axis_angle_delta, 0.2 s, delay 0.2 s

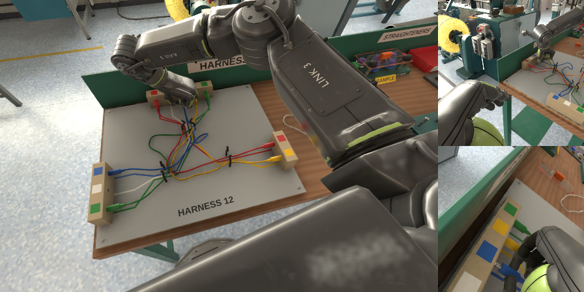R 547 -97 33, 6 5 -100, -13 -99 -6, 0, tips 19 36 105, 19 57 108, 6 45 63, -10 43 56, -22 42 51. L 395 457 257, -34 -51 -79, -77 64 -8, 96, tips 15 12 123, 21 -106 124, 4 -106 125, -13 -107 122, -28 -104 102. Base. Head -23 57. Camera 88 -24 486, 50 -22 -84, -39 -92 0

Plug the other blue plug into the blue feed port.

right position: 1.6 -0.1 -0.1; rotation: 0.08 0.13 -0.99 3.7; thumb: 0.3 2.1 -1.3; index: 0.6 -2.2 -1.7; middle: 0.0 -0.1 0.0; ring: 0.0 0.0 0.0; little: 0.0 0.0 0.0
left position: -0.1 0.0 0.0; rotation: 0.95 -0.31 0.03 0.1
head: 0.1 0.0
